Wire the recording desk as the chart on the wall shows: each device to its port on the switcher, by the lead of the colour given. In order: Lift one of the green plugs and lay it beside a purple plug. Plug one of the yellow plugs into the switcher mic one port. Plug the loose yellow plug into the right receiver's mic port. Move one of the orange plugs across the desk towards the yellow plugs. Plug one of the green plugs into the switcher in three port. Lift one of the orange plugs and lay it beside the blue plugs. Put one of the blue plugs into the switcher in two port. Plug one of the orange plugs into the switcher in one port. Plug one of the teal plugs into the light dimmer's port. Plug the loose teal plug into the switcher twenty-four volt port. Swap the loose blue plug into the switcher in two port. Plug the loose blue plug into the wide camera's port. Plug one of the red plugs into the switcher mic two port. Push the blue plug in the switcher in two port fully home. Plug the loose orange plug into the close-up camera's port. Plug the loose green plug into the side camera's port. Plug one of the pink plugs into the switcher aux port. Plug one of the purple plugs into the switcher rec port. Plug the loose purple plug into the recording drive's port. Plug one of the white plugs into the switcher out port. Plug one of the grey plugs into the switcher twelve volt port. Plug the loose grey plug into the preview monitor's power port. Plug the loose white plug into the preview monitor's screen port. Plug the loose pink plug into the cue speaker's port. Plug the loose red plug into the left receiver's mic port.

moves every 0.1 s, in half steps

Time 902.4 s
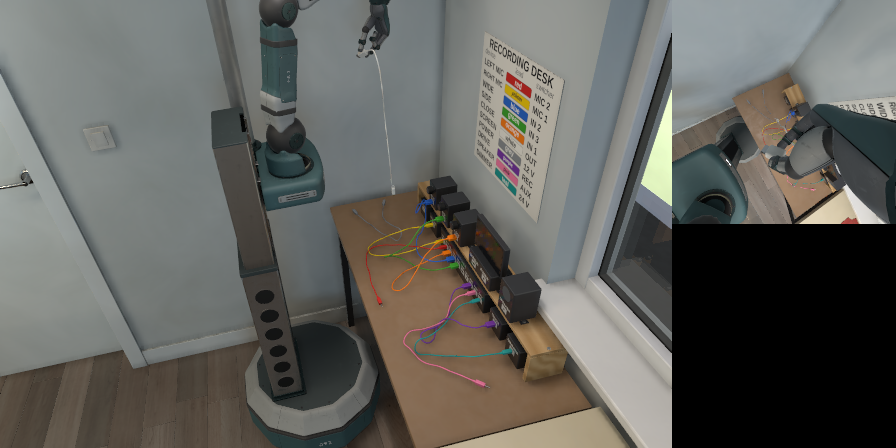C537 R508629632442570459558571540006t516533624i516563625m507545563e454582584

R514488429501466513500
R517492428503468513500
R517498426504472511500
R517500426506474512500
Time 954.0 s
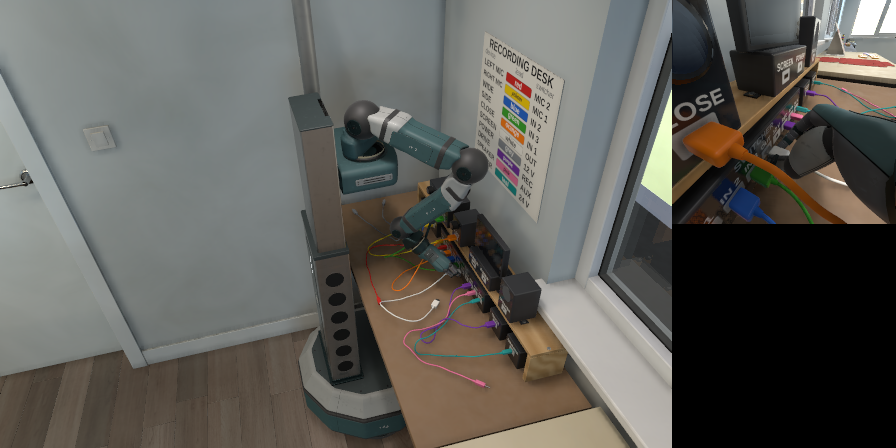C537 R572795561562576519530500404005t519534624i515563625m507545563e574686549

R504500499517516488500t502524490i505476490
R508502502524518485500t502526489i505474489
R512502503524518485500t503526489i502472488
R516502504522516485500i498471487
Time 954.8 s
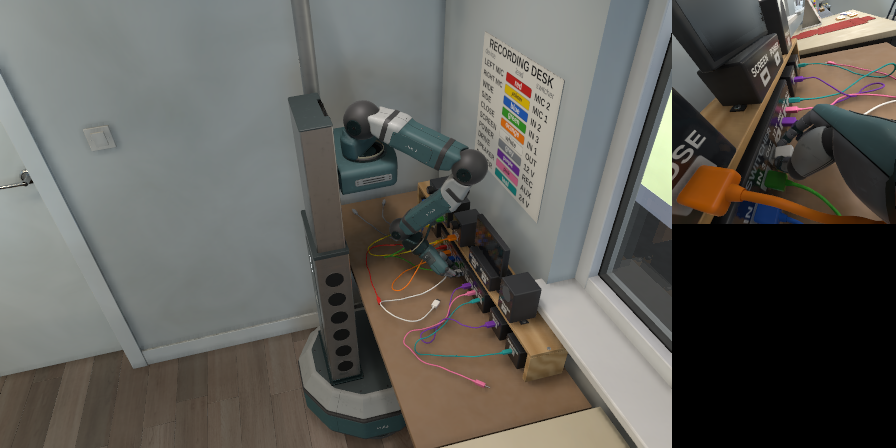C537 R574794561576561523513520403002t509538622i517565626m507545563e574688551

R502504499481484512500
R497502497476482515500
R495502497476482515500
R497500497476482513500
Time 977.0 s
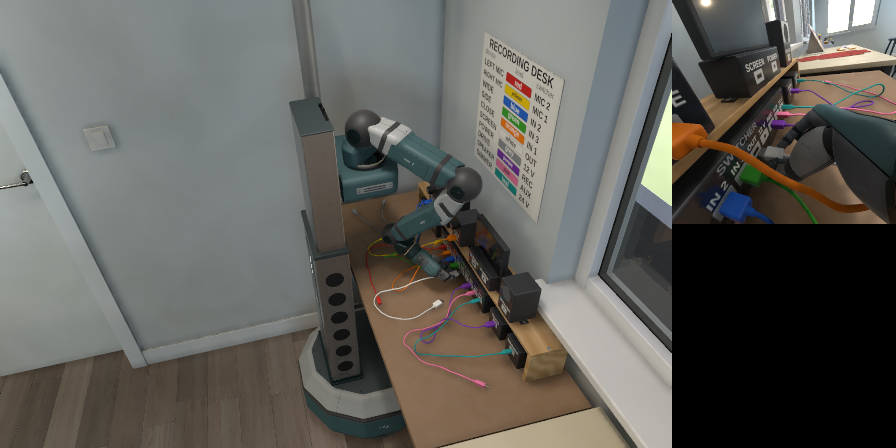C537 R568797559576564513516501401008t516531624i516561625m506545562e570700546

R504498501501498504500t501509498i501492498
R508498500501496506500i501491498
R510498500501496504500
R510500500i501490497
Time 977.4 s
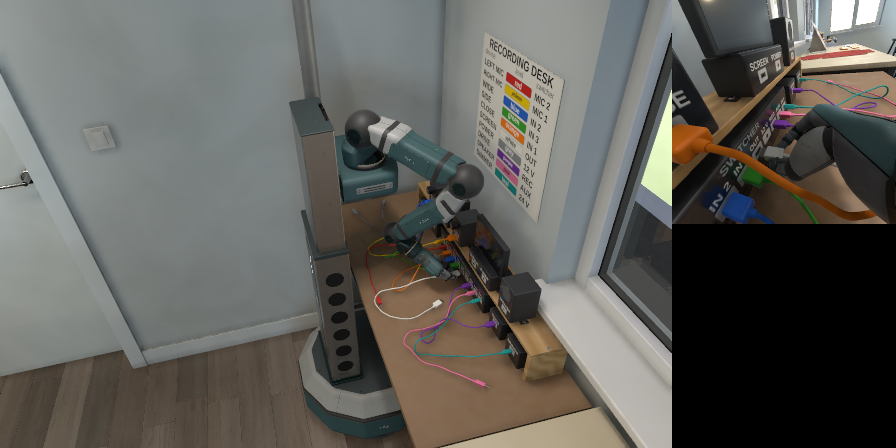C537 R569796559574566515518502402007t516531624i516562626m506545562e571697547

R510500500500498502500
R508500500500498502500
R506498501500498500500t501510497
R506498501t502512497i502489497
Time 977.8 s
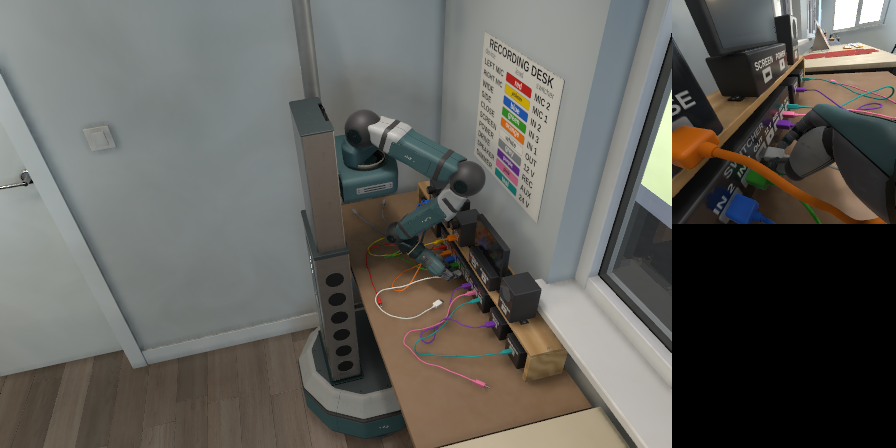C537 R571796559573566516520502402006t515532624i516561625m506545562e572695547

R508498502500498500500t502514496i502486496
Rt503516495i503484494
R506500499t504517494i503481493
Rt505519493i504479492
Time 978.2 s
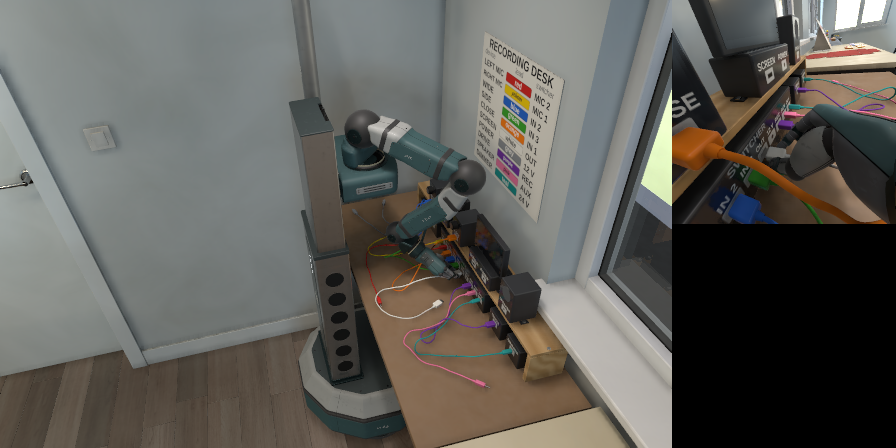C537 R571796560573567517520502402006t514533624i515561625m506545562e573695548

Rt506520493i504478492
hold
Ri503478491
hold
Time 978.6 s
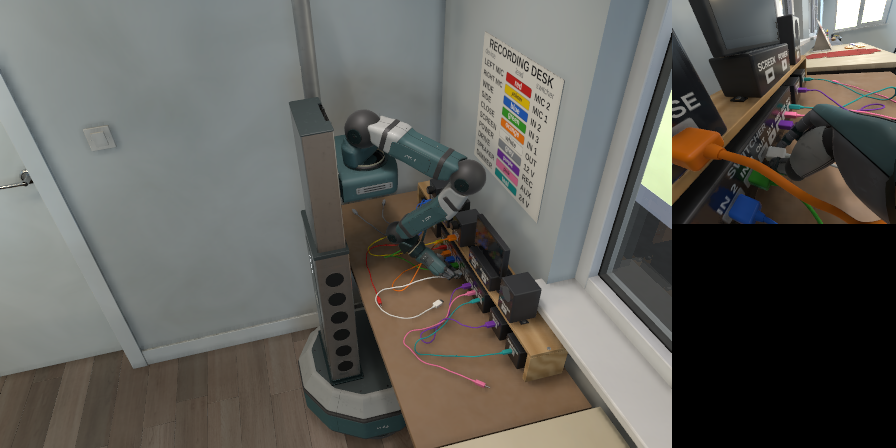C537 R571796560573567517521502402006t514533624i516561626m506545562e573695548

hold
R505500503510506492500t507527489i505472487
R507500506520512486500t507529488i506471487
R511500507524514485500i506470486
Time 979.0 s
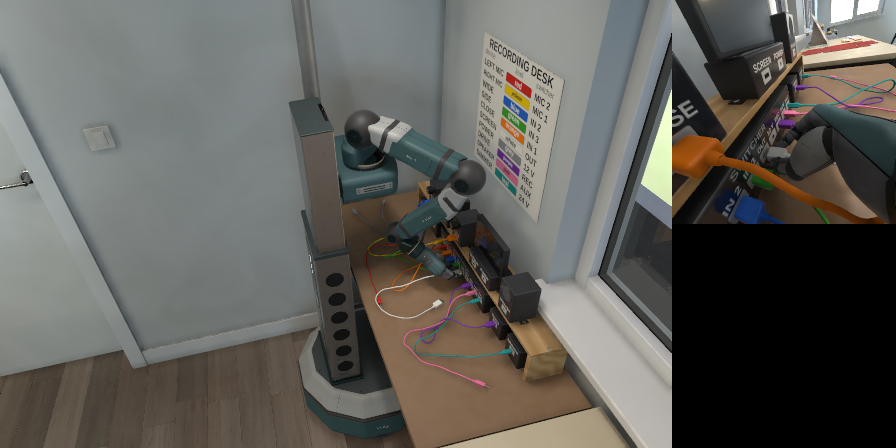C537 R572796560576562518517508402005t514533624i515562625m506545562e573696549

R515502506524514485500i506470486
R519502507524514485500t506527488
R521502505524512485500
R520504503515508489500
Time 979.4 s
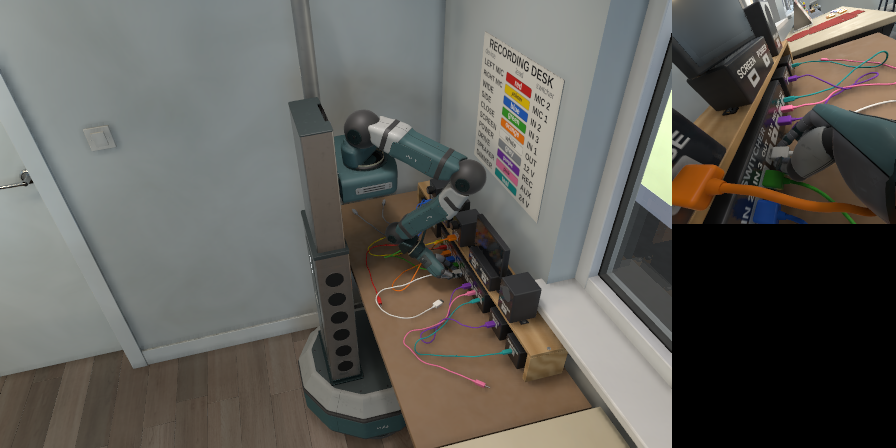C537 R573795561584551520508524403003t509537622i515564626m506545562e574696551

R514504501503502497500
R504502499491494504500
R501502496479488511500
R497500495474484514500
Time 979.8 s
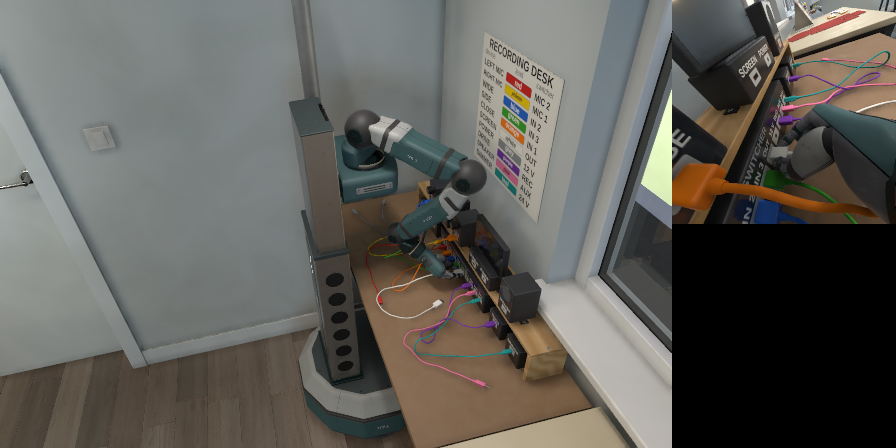C537 R573795561582554519511519402004t511535623i515563626m506545562e574696550

R495500495474484514500t507526489
R497500497476484515500
R499500498480486514500
R498500500488492507500
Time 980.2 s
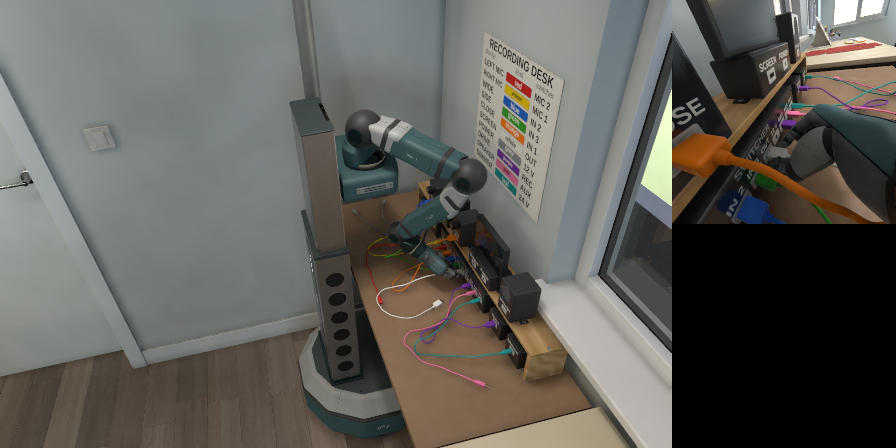C537 R573796560574565518521504402005t513533623i516561625m506545562e574694549

Rt502528488i505472487
hold
hold
Rt502530487
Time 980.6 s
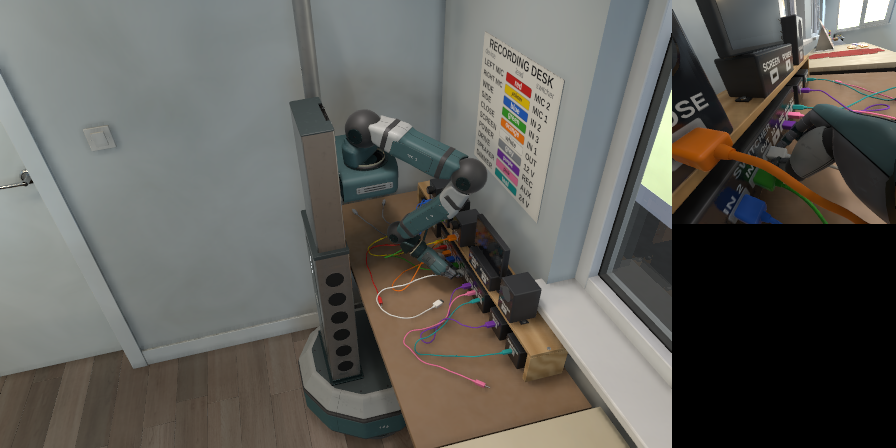C537 R573796560573566518522502402005t513533623i517561626m506545562e574694549

hold
hold
Rt502528488
Rt501514495i502486495
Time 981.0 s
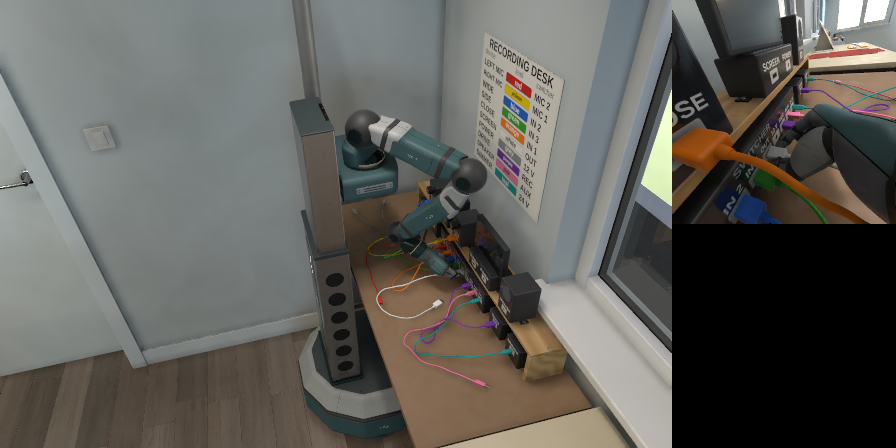C537 R573796560573566518522502402005t513533623i517561626m506545562e574694549

Rt500499500i500501500
Rt500498500i500502500
Rt500498500i500502500
hold
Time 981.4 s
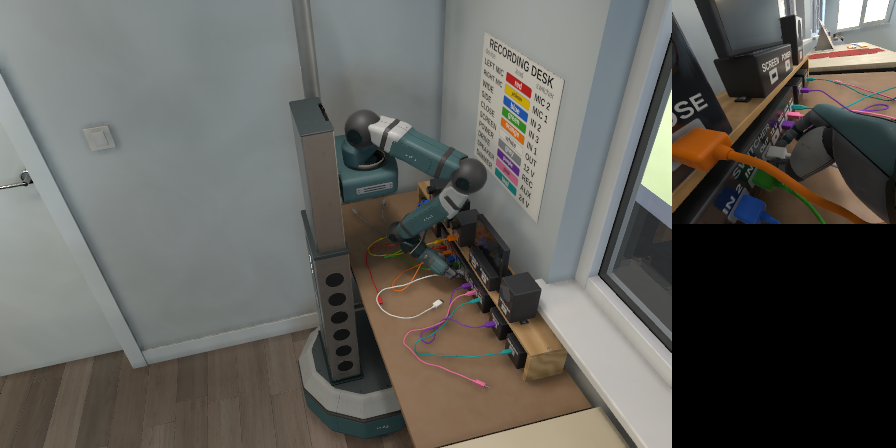C537 R572796560573566518522502402008t514532623i517564626m506545562e573694549

Rt499498500
R498496500i499499499
R497492497500502500500t498496500i499500499
R490488489500506500500t500493501i499502500m500499505
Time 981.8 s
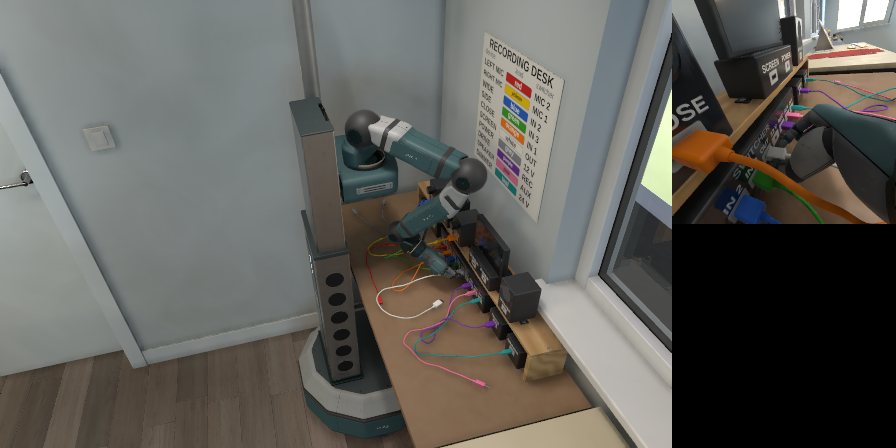C537 R572795560573566517521502402010t513531623i516565625m506545562e573694548

R485484478500510500500t501493501i499503500m500499506
R479484468500514500500t502497501i499502500m500500506
R476488462500518500500t501501501m500500502
R481492469500514500500t501502500m500500502
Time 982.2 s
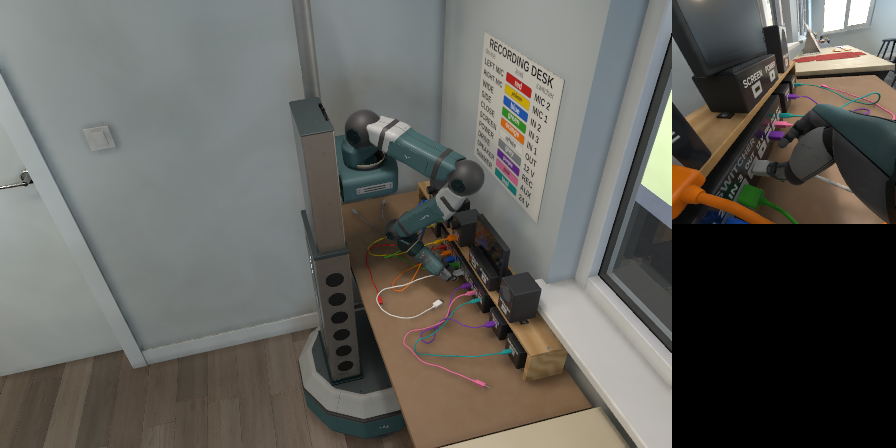C537 R568792554574566510512503401016t514525624i515567625m506544568e569691542

Rm500500502
hold
Rm500500502
Rm500500502
Rm500500502
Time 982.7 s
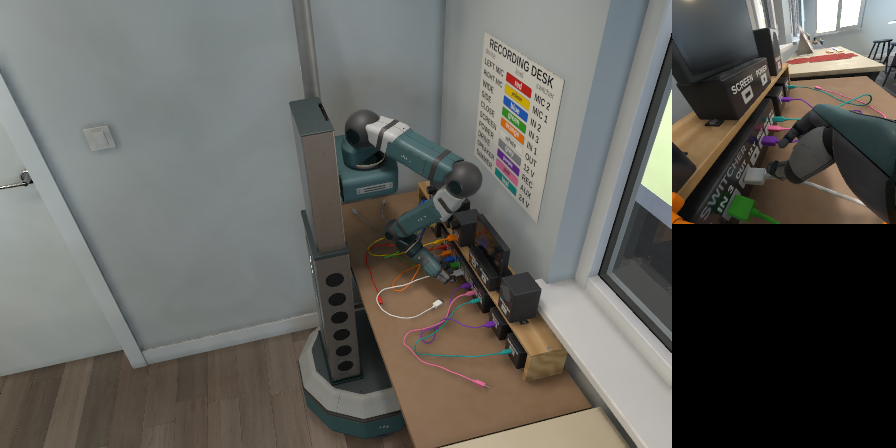C537 R567791552574566508509502400014t515527624i515567625m506544571e568691540

Rm500500502
Rm500500502
Rm500500502
hold
Ri500499500
R498502510493496496500t500504500i500495500
R494506525480488489500
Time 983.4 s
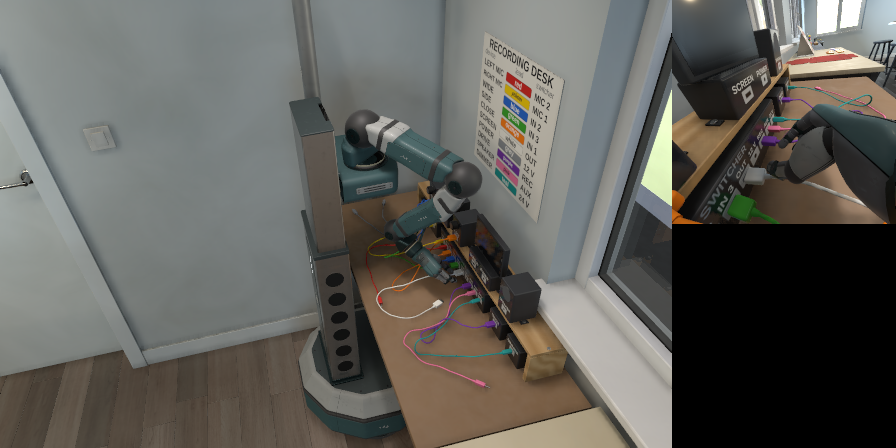C537 R567792553575566508510500401013t515527624i515566625m506544574e568693540

R492512533474486488500t500504500i500495500
R496514526481488492500t501500500i500499500
R499508512491494496500t501505499i501494499m500500499
R501502502t500501500i500499500m500500501
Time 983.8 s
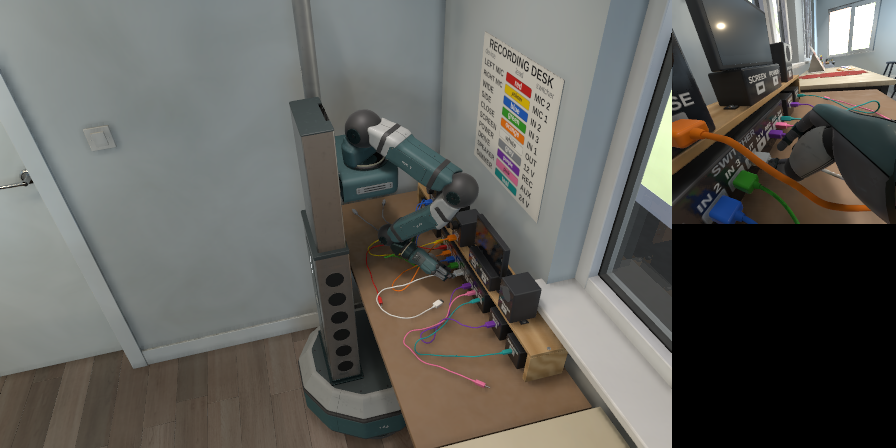C537 R566794557578562505518486403007t516531624i516561625m506544574e568704545

Rt500506499i501493498m500500499
Rt499498500i499501500m500500501
Rt500504499i501495499m500500499
R502502500t500499500i500501500m500500501
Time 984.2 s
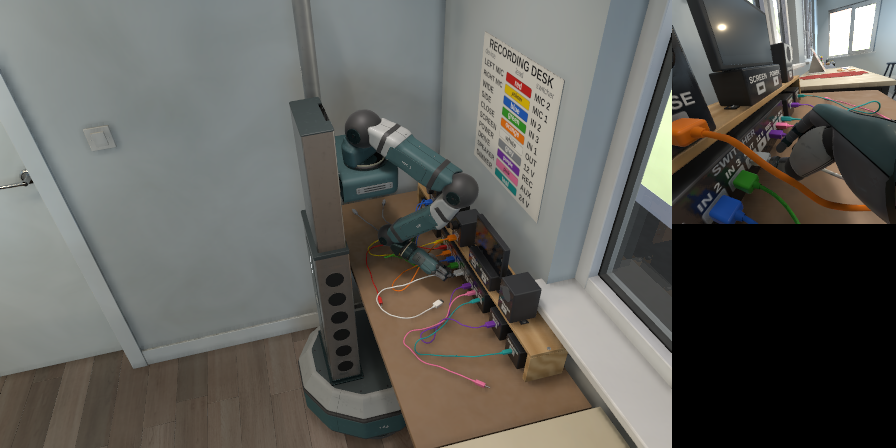C537 R566794557578562506518486403001t515534623i516557624m506544574e568704545

R503506503499498498500t501507498i501494498m500500498
R503508503t501512496i502489496m500500497
R503508503t501515495i502487495
R504508501498498500500m500500497
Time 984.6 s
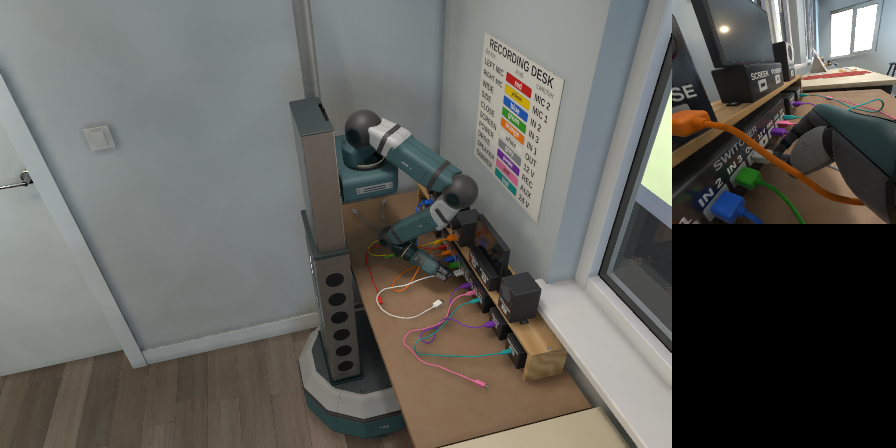C537 R567795558579561506519485403000t516541622i517551622m506544571e568705546

R506508501t499495502i499506502m500500503
R505506503500498500500t500501500i500499500m500500501
R507504506500498500500t501508497i501492497m500500498
R507502506500496500500t501508498i501492497m500500497
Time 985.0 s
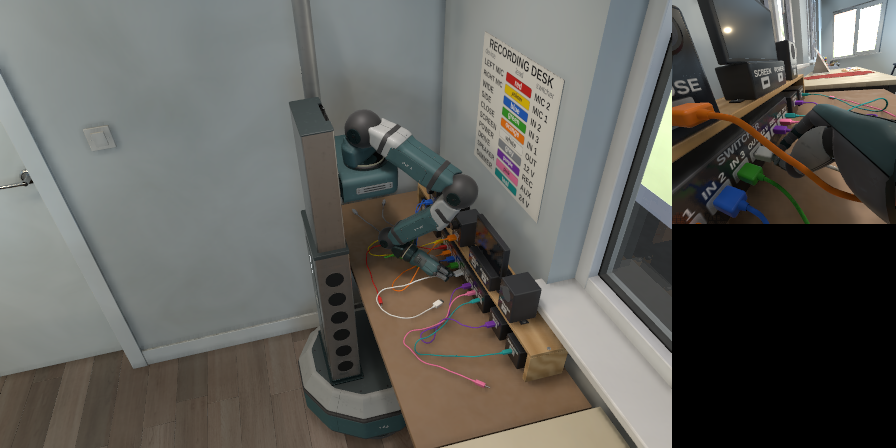C537 R568796559579561507521485403000t515542621i517551623m507544570e568706547

R509500504t501501500i500499500m500500497
R514500501499496498500t501498501i500501501m500500497
R518500502499496498500m500500498
hold
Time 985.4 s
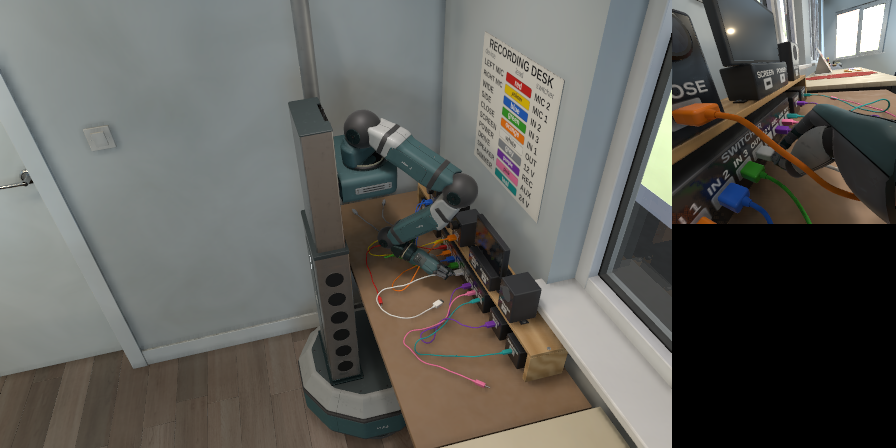C537 R568795560579560508522484404000t516541622i517552623m507544568e569706549

Rm500500501
R519504498
hold
R519506496
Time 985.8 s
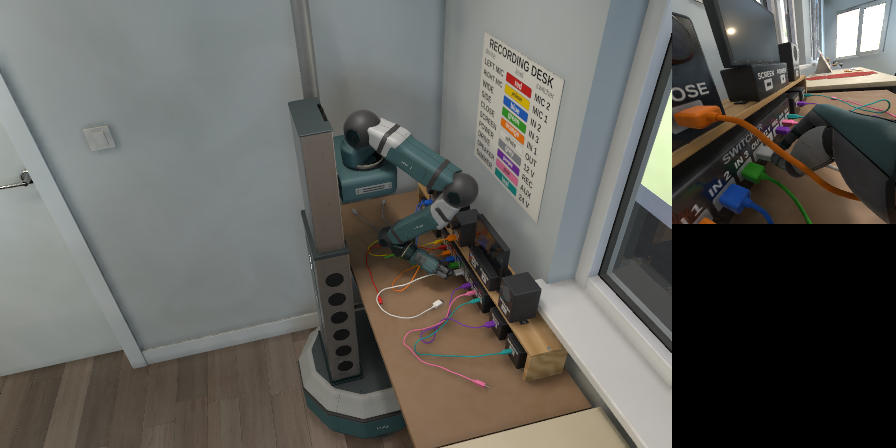C537 R568795560579560508522484404000t516540622i517551623m507544568e569706549

Rm500500499
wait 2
R513508497
R509508498500500500500
R509508498
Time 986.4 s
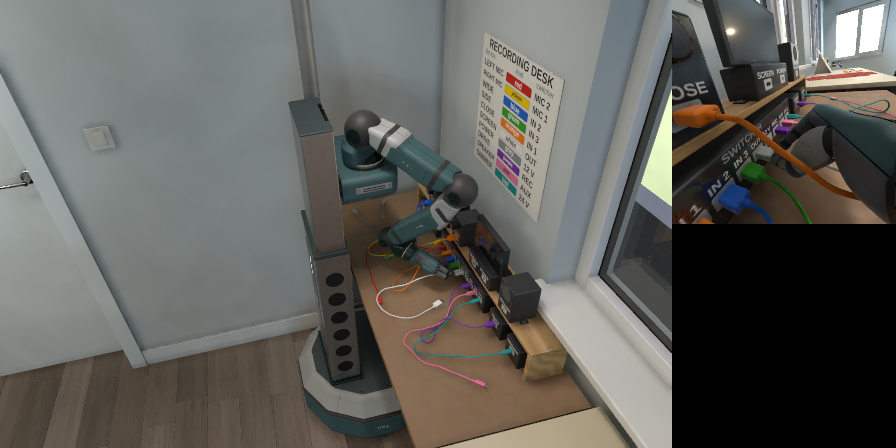C537 R568795560579560508522484404000t516540622i517551623m507544568e569706548

hold
hold
hold
Ri500502501m500500501
Rt500497501i499505501m500500502
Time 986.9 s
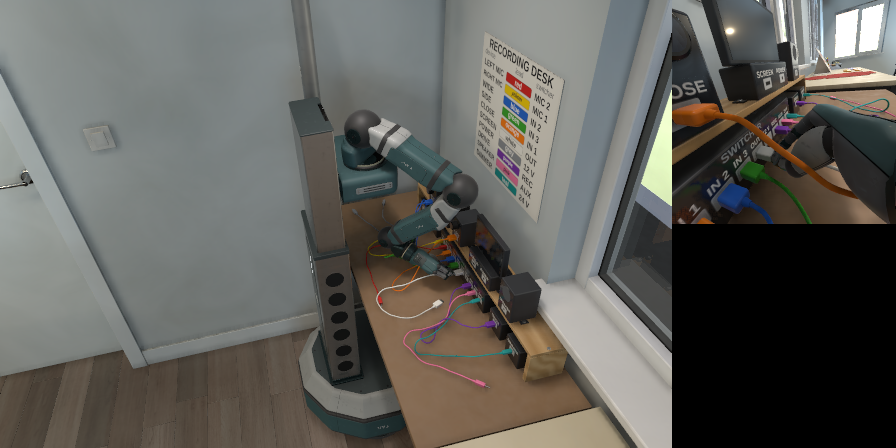C537 R568795560579560508521484404000t516540622i517551623m507544568e569706548

Rt500494502i499509502m500499504
Rt499493502i498510503m500499504
R507500496504502501500i498511503m500499504
R507494496512504503500i498513503m500500502
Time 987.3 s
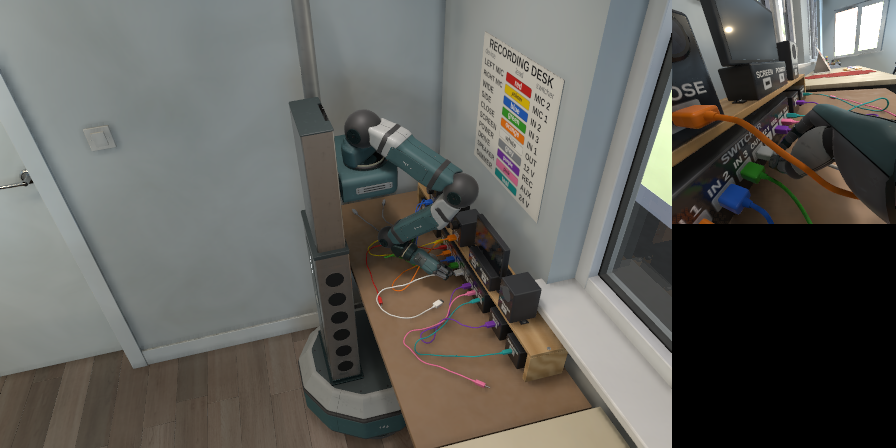C537 R568795560579561508521486403001t515533624i516555623m507543573e569706548

R503488495521508505500i498514503m500501502
R499482498528512504500i498511503
R494484509525508506500i500502501
R489490522516502504500i500496500
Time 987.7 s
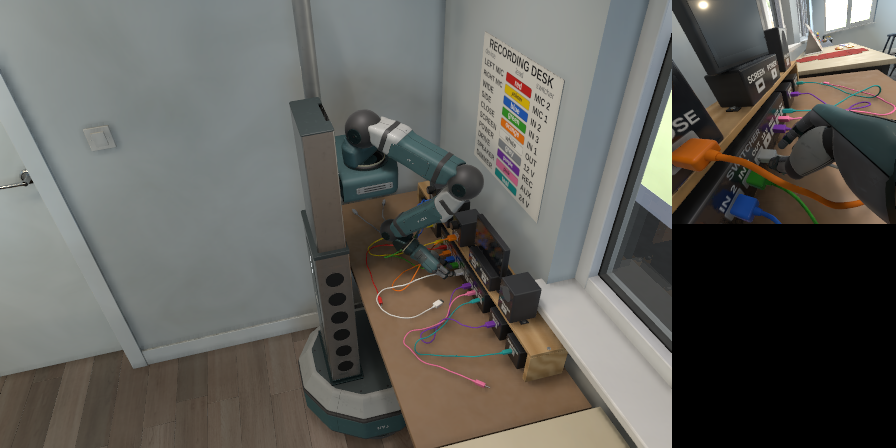C537 R567792561577562514515504401008t515533625i515566627m507544574e571698547

R489498530508496502500i501495499
R488502534502492500500
R491504529500492500500i500498499
hold
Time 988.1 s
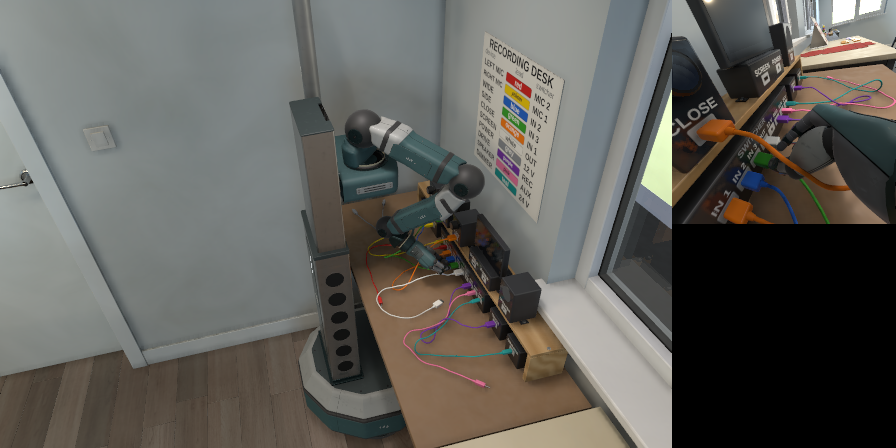C537 R565793567576562519520506402005t515532625i515561625m507544574e573700551

R499500504
hold
hold
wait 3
R497506503
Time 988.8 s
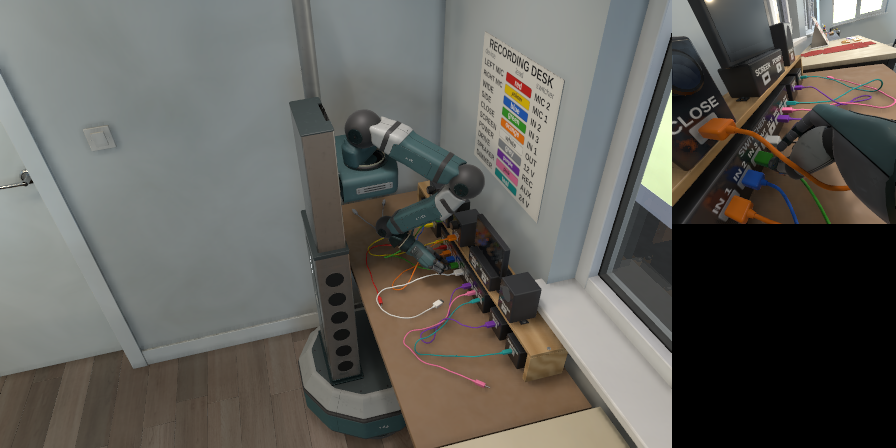C537 R565793567576562519520506402005t515532625i515561625m507544574e573701551

R495512505
R497516505500500500500
R500514502
hold
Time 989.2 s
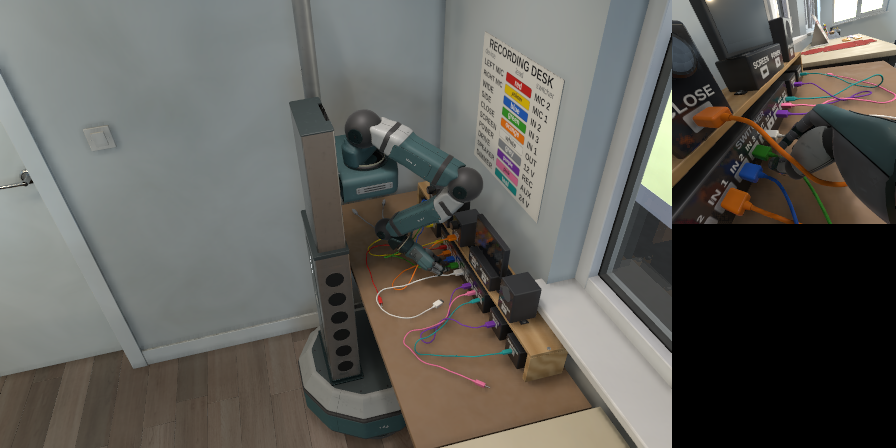C537 R564795568576561520520506402005t515532625i515561625m507544574e572704552

R500502500500500500500m499500500
Rt500503500i500497500
Rt501505499i501496499m500500499
Rt500503500i500497500m500499500
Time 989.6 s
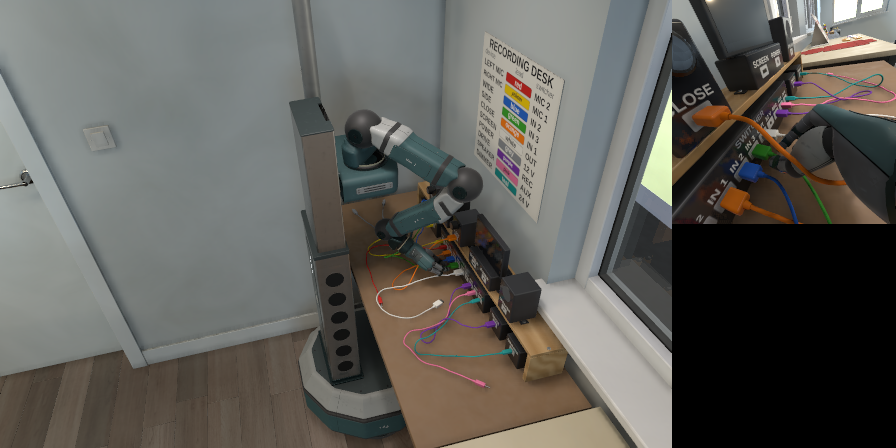C537 R564796568576561520520506402000t515536624i516558625m506544574e572704552

Rt501506499i501496499m500500499
Rt500500501i500500501m500500501
Rt500499500
hold
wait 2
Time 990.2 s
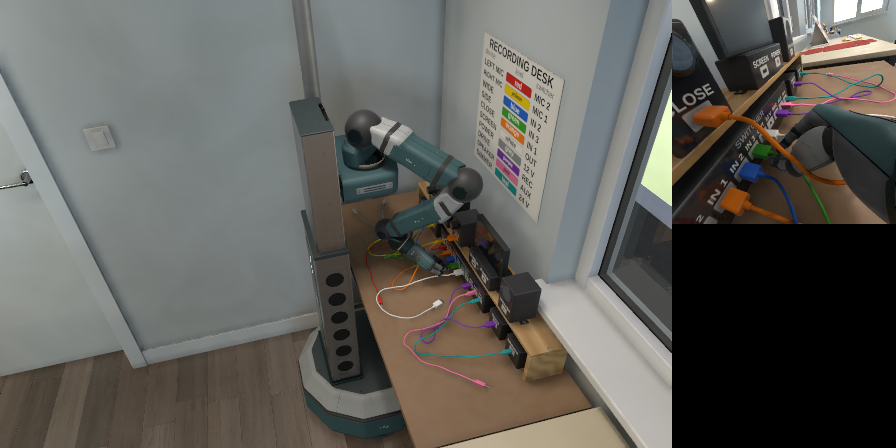C537 R564796568576561520520506402000t515536624i516558626m506544575e572704552

hold
hold
R502502500
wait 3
R504500501500498500500m500500499
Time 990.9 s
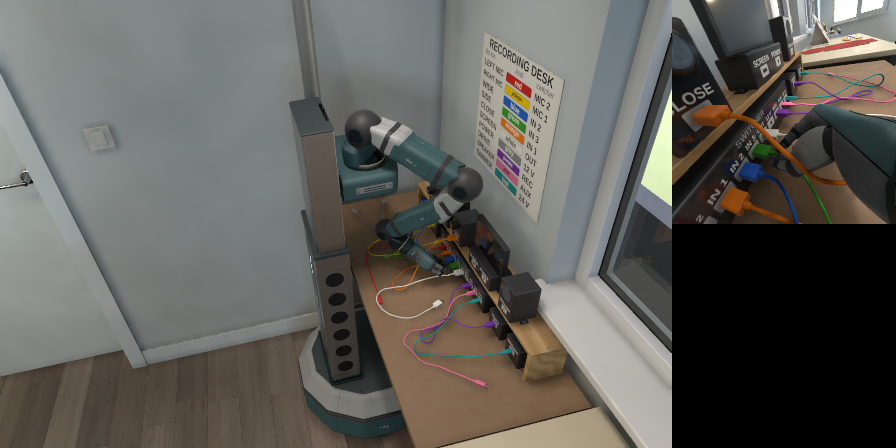C537 R564796568576561520521506402000t515536624i516558626m506544575e572704552

R506500501
R506500499
R507502497
R507502497
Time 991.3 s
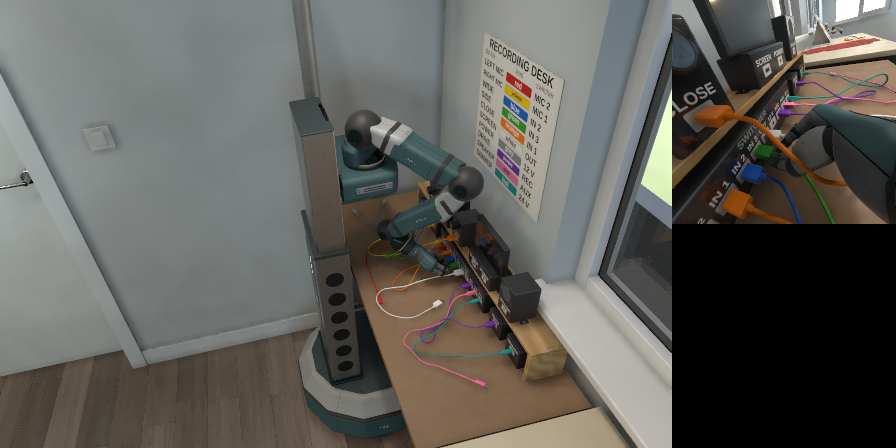C537 R566796568576561521521506403000t515536624i516558626m506544574e573703553

R507502497
R509500498
R510500500500498500500
R512500501m500500501
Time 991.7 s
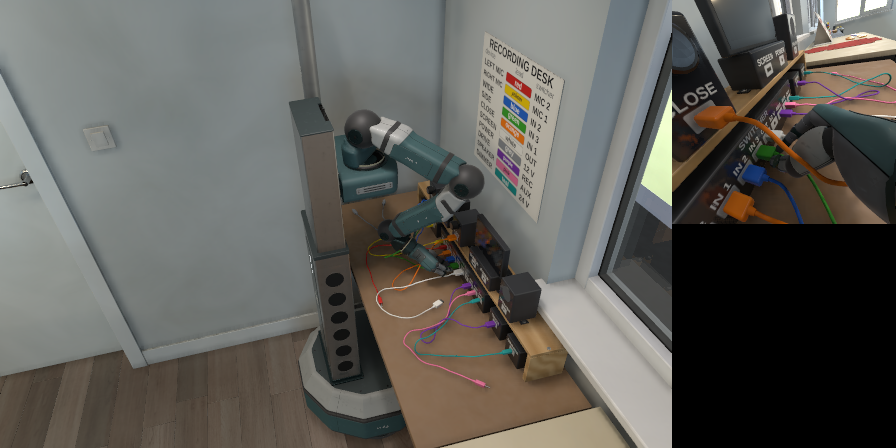C537 R567796568576561521522507403000t514536624i516558626m506544574e573702553

R512500501500496500500
R512500501
Ri500499499
Rt502500501
Ri500498499
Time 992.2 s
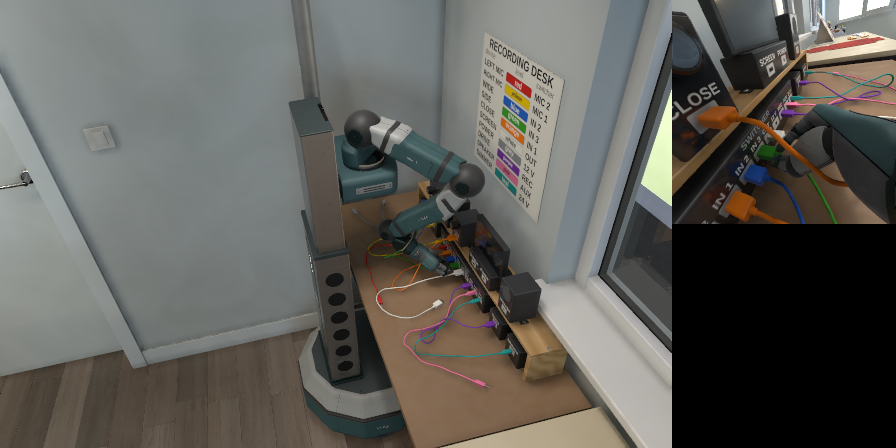C537 R567796568575562522523507403000t514536624i516560625m506544575e574701554

Rt502500500
Rt502504499i501494499m500500498
Rt502506498i501492498m500500497
Rm500500497
Rm500500497
Rt502505499i501493498m500500497
R507502497500500500500t502504499m500500497
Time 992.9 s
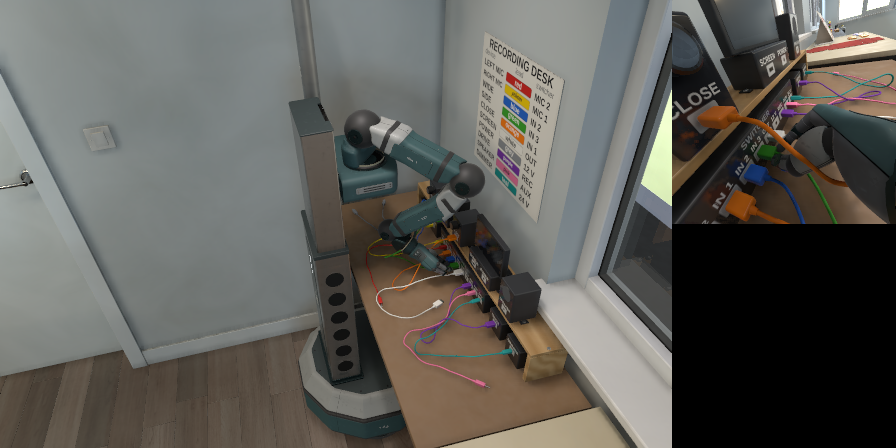C537 R567796568575562522523507403000t514537624i516559625m506544570e574701554

R502504499i501494498
Rt502502499i501496499m500499500
Rt501499500i500501500m500500502
Rt501496500i500503500
Rm500500502
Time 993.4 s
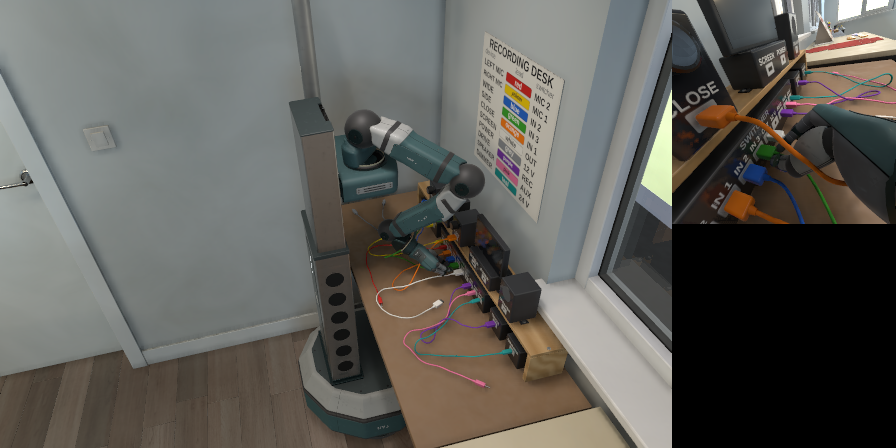C537 R567796568575562522523507403000t515536624i516559625m506544571e574702553

Rt501496501i500502501m500500502
R502500499t501496501m500500503
R500490498500502498500t501495501i499502501m500500503
R495478495500504498500m500500503
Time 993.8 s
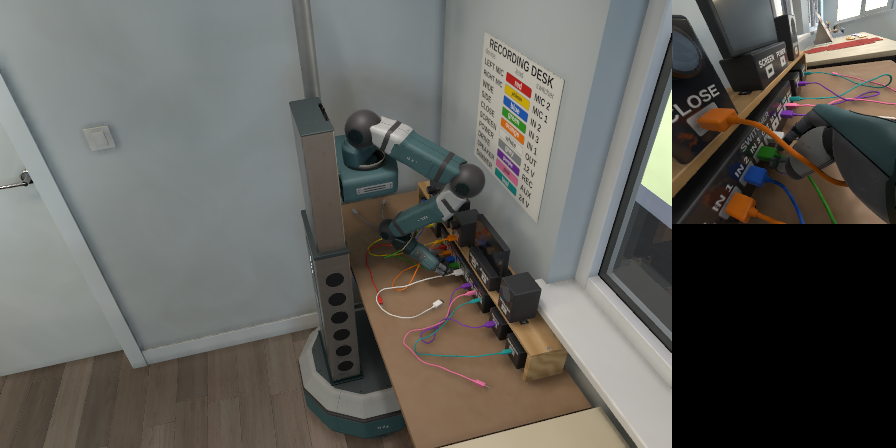C537 R567795568576561521522507403006t514532624i515562626m506544574e574701553

R490468483500508500500i500500499m500500501
R484464474500514500500t501500500i500499499
R487476478t500501500m500500499
Rt500502500
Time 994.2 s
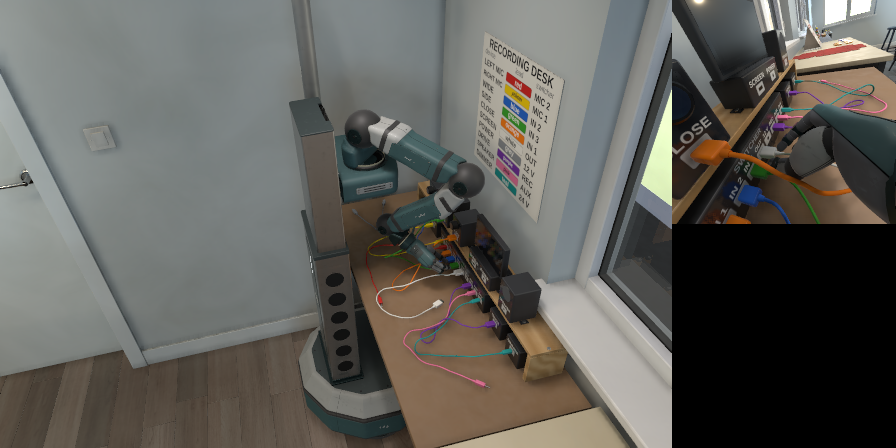C537 R564789563577562516515507401006t515531625i515561625m506544575e572697548

hold
R500500500500500500500
hold
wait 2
R500496484500506500500t500496500i500504500
